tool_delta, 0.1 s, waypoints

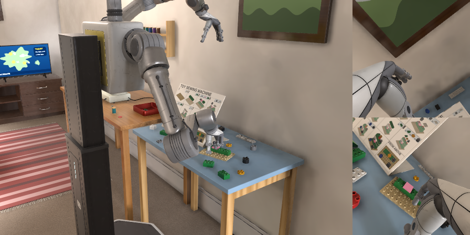R 174 638 1435, -1 100 2, 56 -1 83, 28, tips 15 20 122, 16 82 124, 7 47 79, -11 44 70. L 191 132 1746, 0 100 0, -83 0 -56, 104, tips 9 10 133, 25 -112 135, 6 -113 135, -11 -113 131. Base. Camera 687, 0 31 95, 100 1 0

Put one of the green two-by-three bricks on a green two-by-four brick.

R485442497501498477499t500500500i501500500m500500500r500500501 L499499501500500500500 B500500500
